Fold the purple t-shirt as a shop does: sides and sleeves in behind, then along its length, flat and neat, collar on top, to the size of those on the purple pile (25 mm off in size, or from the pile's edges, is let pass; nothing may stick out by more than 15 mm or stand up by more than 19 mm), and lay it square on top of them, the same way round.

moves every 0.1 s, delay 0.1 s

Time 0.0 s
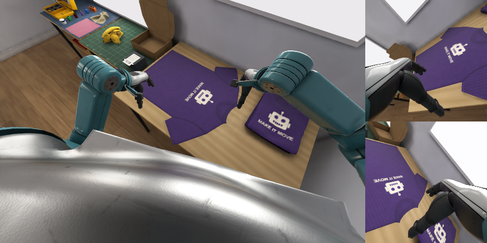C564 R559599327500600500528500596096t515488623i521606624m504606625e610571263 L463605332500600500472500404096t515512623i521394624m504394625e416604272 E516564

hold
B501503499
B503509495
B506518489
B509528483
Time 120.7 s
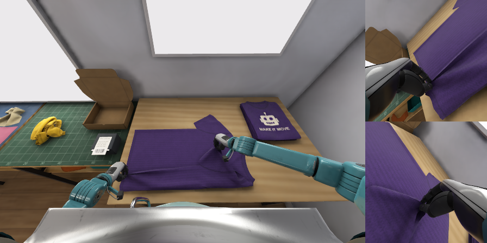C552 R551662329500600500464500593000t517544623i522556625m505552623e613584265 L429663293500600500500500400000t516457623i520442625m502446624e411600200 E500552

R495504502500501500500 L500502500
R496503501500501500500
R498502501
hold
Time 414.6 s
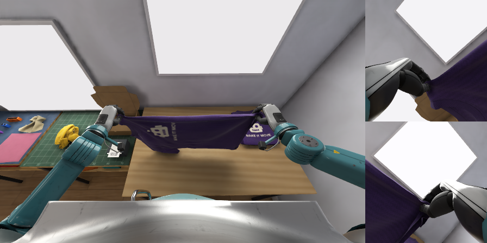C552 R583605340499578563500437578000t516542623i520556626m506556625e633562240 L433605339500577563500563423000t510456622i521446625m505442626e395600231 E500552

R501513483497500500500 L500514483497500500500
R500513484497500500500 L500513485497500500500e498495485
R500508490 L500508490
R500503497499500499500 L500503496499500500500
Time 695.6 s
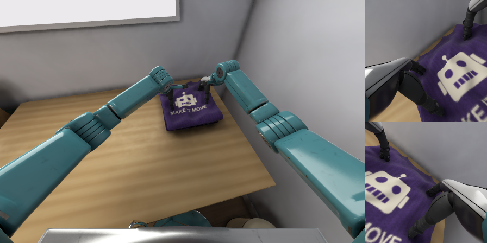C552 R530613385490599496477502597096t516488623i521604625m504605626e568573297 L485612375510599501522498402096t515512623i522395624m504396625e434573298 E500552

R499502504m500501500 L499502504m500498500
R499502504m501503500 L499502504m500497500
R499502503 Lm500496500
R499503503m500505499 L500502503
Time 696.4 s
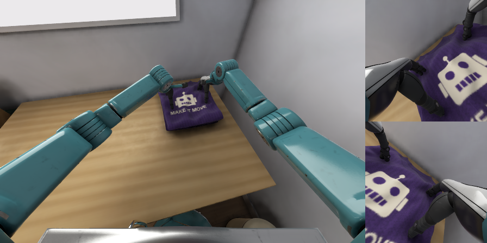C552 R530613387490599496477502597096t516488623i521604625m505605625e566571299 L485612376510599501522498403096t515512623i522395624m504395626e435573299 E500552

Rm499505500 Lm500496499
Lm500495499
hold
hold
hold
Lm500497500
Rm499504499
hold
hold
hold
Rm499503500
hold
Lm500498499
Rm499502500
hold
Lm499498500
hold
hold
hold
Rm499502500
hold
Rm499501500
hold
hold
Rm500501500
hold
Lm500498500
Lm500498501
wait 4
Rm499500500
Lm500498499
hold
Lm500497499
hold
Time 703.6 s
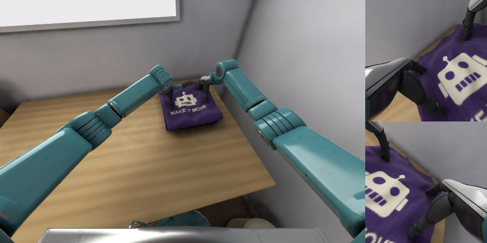C552 R530613387490599496477502597096t516488623i521603625m504606625e566571299 L485613376510599501522498402096t515512623i522395624m504394626e435573299 E500552

Ri501505498
Ri500504499
Ri500501500
hold
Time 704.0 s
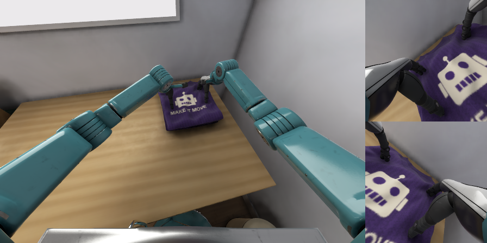C552 R530613387490599496477502597096t516488623i521607624m504606625e566571299 L485612376510599501522498403096t515512623i522395624m504394626e435573299 E500552

hold
Ri500499500 Lm500497499
hold
hold
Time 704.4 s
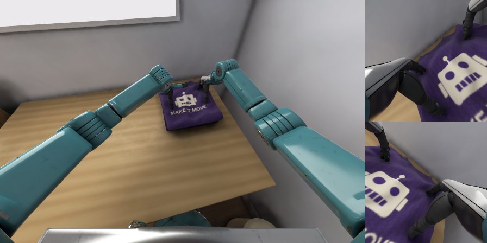C552 R530613387490599496477502597096t516488623i521604625m504606625e566571299 L485613376510599501522498403096t515512623i522395624m504394626e435573299 E500552

hold
Ri500504499m499499500
Ri500505498
Ri500505498
Ri500503499 Lm499498499
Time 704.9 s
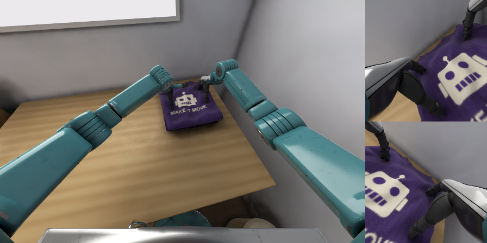C552 R530613387490599496477502597096t516488623i521603625m504606625e566571298 L485613376510599501522498403096t515512623i522395624m504394625e435573299 E500552

hold
Lm499498500
Ri500501500
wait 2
Rm500500501
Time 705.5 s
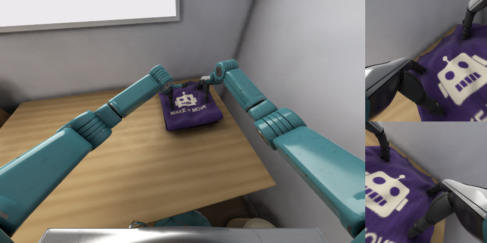C552 R530613387490599496477502597096t516488623i521606624m504606626e566571299 L485613376510599501522498402096t515512623i522395624m504394625e435573299 E500552

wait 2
R500502501 L499502502
R499502502 L499502503
R499502503
Rm499500500 L499502503m500497500
hold
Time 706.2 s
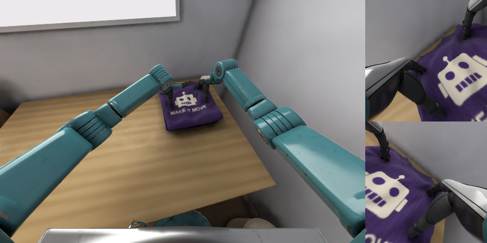C552 R529613388490599496477502597096t516488623i521606624m504605626e566570299 L485613377510599501522498402096t515512623i522395624m504394625e435573299 E500552

R500503501m500502499
hold
Rm500503499
Lm500496500
hold
Rm499503500
hold
Rm499504500
hold
R500501501m500504500 L500501501
R500500501 L500500501
R500497501 L500498501
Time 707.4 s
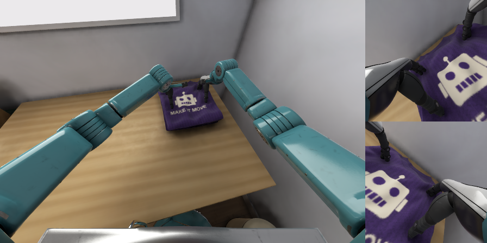C552 R529613387490599496477502597096t516488623i521606624m504606625e565570299 L485612377510599501522498403096t515512623i522395624m504394626e436572299 E500552

R500492501 L499495501m500497499
R500488501 L499491501
R499486500m500501500 L500487500m500499499
R497487499m500499500 L500486497500500499500m500501500
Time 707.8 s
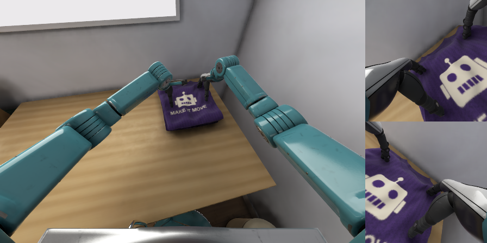C552 R529609387490599495477503597096t516488623i521606624m504609625e566569299 L484610377510599500522498403096t515512623i522395624m504391625e435571299 E500552

R492490498500500499500m500498500 L499486493501500498500m500503500
R486493496m500497500 L496487489503500498500
R481495495501500498500m500498500 L495487485504500498500
R479496494 L494488482504500497500
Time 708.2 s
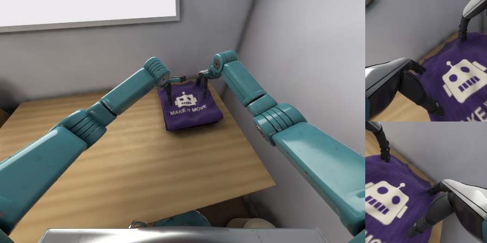C552 R525605386491600495477503597096t516488623i521606624m504607625e565568300 L484604374513599503522500402096t515512623i522395624m504393625e432571299 E500552

R478496494500500498500 L494489481505500497500
R480498495500500498500 L493491482505500498500e479505492
R483500496501500498500 L494493484503500498500
R487504496501500498500 L496494486502500499500
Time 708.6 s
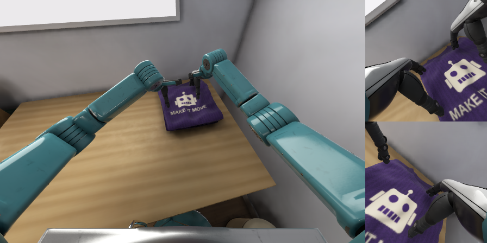C552 R517604384495600496478503597096t516488623i521606624m504606625e560568300 L481599366516598511522507403096t515512623i522395624m504394625e423575295 E500552

R491510497500500498500 L497495489502500499500
R493515498500500498500 L497496491502500499500
R495516498500500498500 L497498493
R497514499500500498500 L498499495501500500500
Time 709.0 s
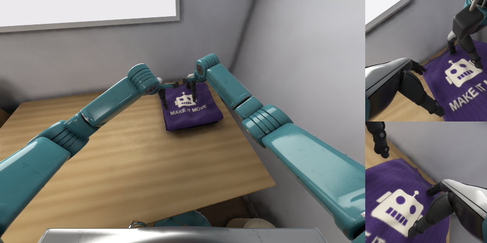C552 R513609383498600497478503597096t516488623i521606624m504606625e557569299 L480597362518597514522509403096t515512623i522395624m504394625e418576293 E500552

R499510500 L499499497501500500500
R499506500
hold
hold
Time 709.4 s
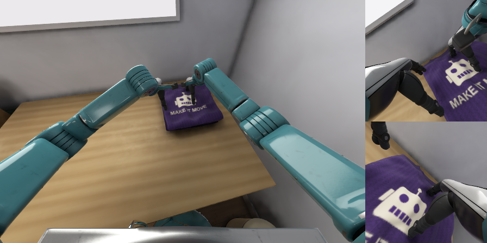C552 R513612383499600497478503597096t516488623i521606624m504606625e556570299 L479597361518597515522510403096t515512623i522395624m504394625e417577292 E500552

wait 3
R500502499
Ri501500500
R500502500
hold
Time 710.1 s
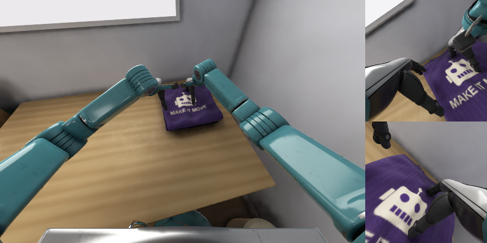C552 R513613383499600497478503597096t516488623i521606624m504606625e556570299 L479597361518597515522510403096t515512623i522395624m504394625e417577292 E500552

hold
Ri500499500m500500501
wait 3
R500501500
R500502500
Ri500499500m501500499
R500502500i499497501
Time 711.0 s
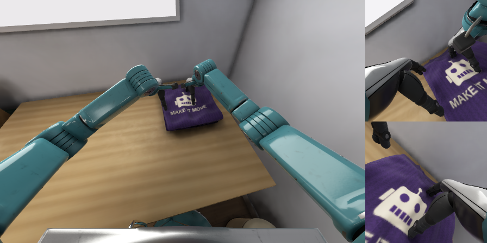C552 R513613383499600497478503597096t516488623i521606624m504606626e556570299 L479597361518597515522510403096t515512623i522395624m504394625e417577292 E500552

Ri499496501
Ri499495502
Ri500494501
Ri500494501
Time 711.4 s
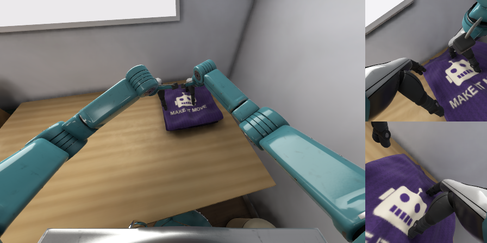C552 R513613383499600497478503597096t516488623i521603625m505606625e556570299 L479597361518597515522510403096t515512623i522395624m504394625e417577292 E500552

Ri500495501
Ri500496501
R500502500i501496501m500500501
Ri501495501
R500502499m499500500
Ri500495501
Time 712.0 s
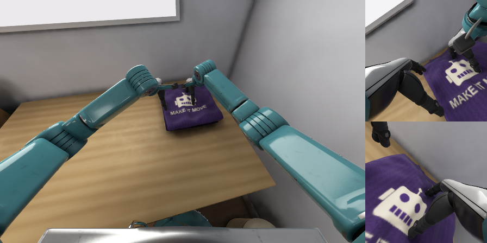C552 R512613383499600497478502597096t516488623i521597626m504606626e556571299 L479597361518597515522510403096t515512623i522395624m504394625e417577292 E500552

hold
R500502500i500495501
hold
hold
Ri500495501m500501500
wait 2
R500502500
R500502501i501495501
R500502502m500502501
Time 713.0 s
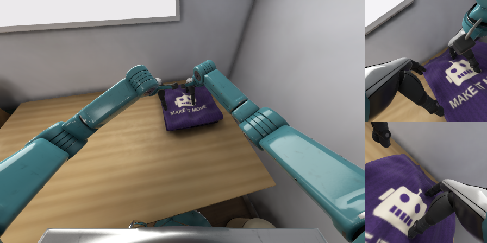C552 R512613383499600497478502597096t516488623i520595626m504606625e556571299 L479597361518597515522510403096t515512623i522395624m504394625e417577292 E500552

R499502502i501496501
R499502502
R499503503i500498501
R499503503i501499500m500503499
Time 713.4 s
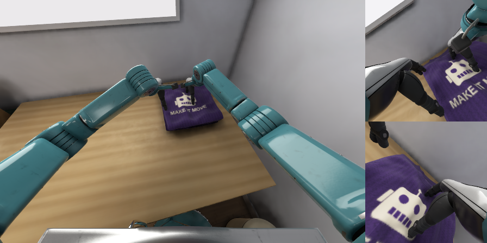C552 R512613384499600497478502598096t516488623i521593627m504605626e554569299 L479597361518597515522510403096t515512623i522395624m504394625e417577292 E500552

Ri501501500e500494503
R500503502i501504499m500504499
Ri501505499
Ri501505499
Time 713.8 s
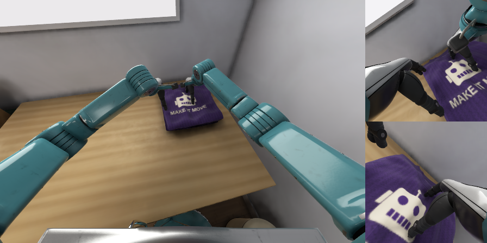C552 R512613385499600497478502597096t516488623i521592628m504606626e554567300 L479597361518597515522510403096t515512623i522395624m504394625e417577292 E500552

R500502501i500506499m500503499
Ri500505499
Ri500505498
hold
Ri501505499
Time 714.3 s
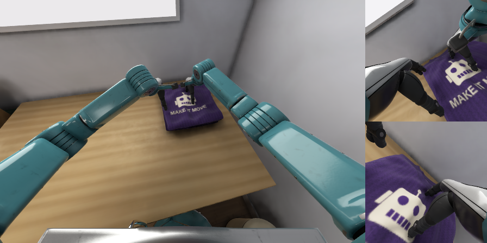C552 R512613385499600497478502597096t516488623i521596626m504607625e554567300 L479597361518597515522510403096t515512623i522395624m504394625e417577292 E500552

Ri501503500
R500500501
R500497501i500501500m500501500
R500491501i500501499
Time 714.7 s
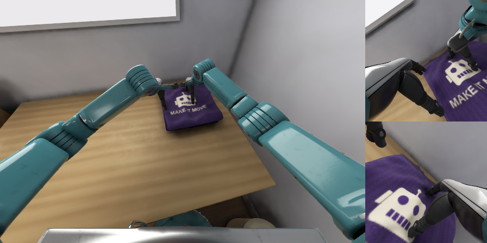C552 R512613385499600497478503597096t516488623i521598626m504608625e554567300 L479597361518597515522510403096t515512623i522395624m504394625e417577292 E500552

R500485500m500500501
R500482500m500499501
R502483499i500505499m500498500
R506484498500500501500i500506499e513497502
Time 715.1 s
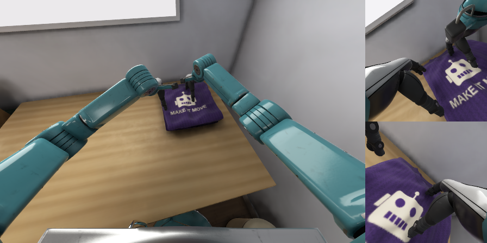C552 R512608385499600497478503597096t516488623i521599625m504608625e555565300 L479597361518597515522510403096t515512623i522395624m504394625e417577292 E500552

R511486497501500502500i500505499
R516488495501500503500 L500500500
R519489493501500504500i500501500
R523490492501500505500
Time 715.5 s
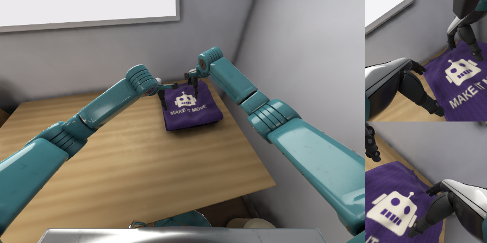C552 R516602384496600498478501597096t516488623i521605624m504606625e562566300 L479597361518597514522510403096t515512623i522395624m504394625e417577292 E500552

R527491491502500506500
R532493490503500507500
R535495489503499507500
R535496489502499507500
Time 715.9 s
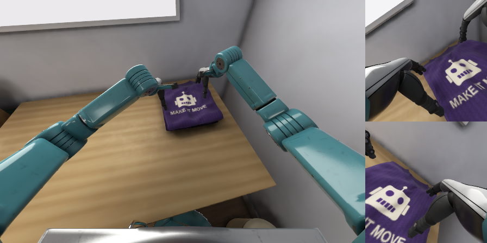C552 R527598380488599502478496597096t516488623i521606624m504606625e575572296 L479597361518597515522510403096t515512623i522395624m504394625e417577292 E500552

R531498490502500507500
R523499492502500505500
R515500495501500503500
R508500498
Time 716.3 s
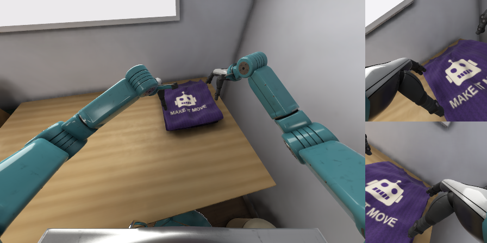C552 R539597376479598505478490597096t516488623i521606624m504606625e587577290 L479597361518597514522510403096t515512623i522395624m504394625e417577292 E500552

hold
hold
hold
hold
hold
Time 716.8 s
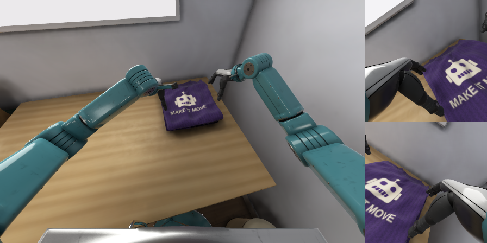C552 R541597375478597505478490597096t516488623i521606624m504606625e589577289 L479597361518597515522510403096t515512623i522395624m504394625e417577292 E500552

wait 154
L498500501501501500500t500499501m500501501
R500501502499500500500 L496499502502501501500t500496501i500503501m500504500
R500502504498500499500 L493499504503501501500m500504500
R499503507498500498500 L491499506504502501500t500498500i500507501m500502500
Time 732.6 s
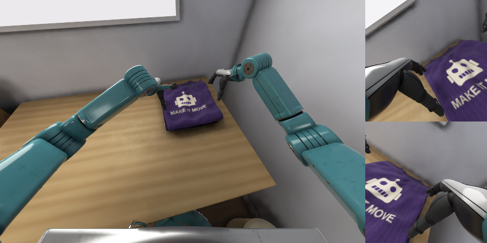C552 R541597376478597505478491597096t516488623i521606624m504606625e589577289 L478596361517597516521512403096t515511623i522396624m504396625e416577292 E500552

R499505509497500497500 L486499508506504502500t500494501m500506500
R499506511496500496500 L483498510508505503500t500494502i499504501m500503500
R499507511496500496500 L482499512509505503500t500481504i499511502m500507501
R499507511496500496500 L482499514509505502500t500498500i500505500m500504500
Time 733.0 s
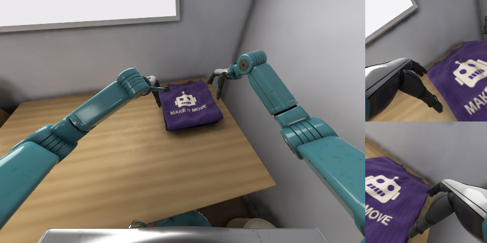C552 R541599379483598500478497597096t516488623i521606624m504606625e585574292 L472596365515596524515522404087t515504625i521402626m504401625e411577290 E500552

R500507510496500496500 L483499515510505502500t500497498i500508499m500509500
R499507507497500496500 L485500515510505502500t500500498i500501499
R500508505498500497500 L489501516510505502500t500494499i500503500
R500508503499500498500 L492501517510505501500t500491499i500505500m500505500e493499496
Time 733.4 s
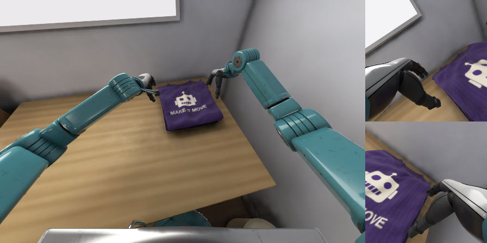C552 R541602383488599494477503597096t516488623i521606624m504606625e579570296 L465595372515592536507536407072t515497625i521411625m504410625e405577286 E500552

R500508501500500498500 L494503518510505501500t500497500i500504500m500505500
R499508500500500498500 L495506518511505501500t500497500i500504500m500505500
R499508500500500498500 L496509518511506501500t500496500i500505500m500505500
R499509500500500498500 L496511519510506501500t500497500m500505500
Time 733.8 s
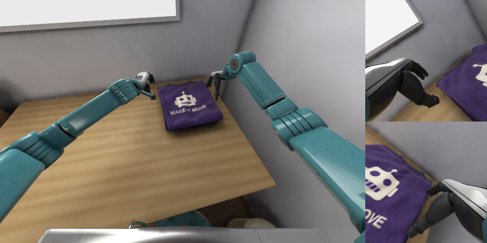C552 R541606383491599493477504597096t516488623i521606624m504606625e578570297 L463597380516586549500549413061t515491625i521416626m504415625e403577284 E500552

R499509500500500498500 L495513519510505500500t500496500i500505500m500505500
R500508500 L496516519510505500500t500496500i500504500m500505500
R499508499500500499500 L496517518510505500500
R499508499500500499500 L497516516509505500500t500496500i500503500
